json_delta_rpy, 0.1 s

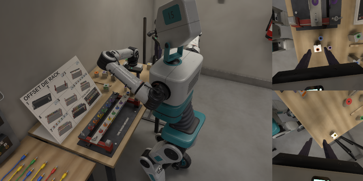R 333 -335 193, 0 0 -100, 81 -58 0, 48. L 371 -49 91, 0 0 -100, 97 25 0, 58. Base. Camera -311 932 1004, 43 -64 -63, -84 -55 -1

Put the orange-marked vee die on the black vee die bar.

{"left": {"position": {"x": 0.2, "y": 0.2, "z": -1.1}}}
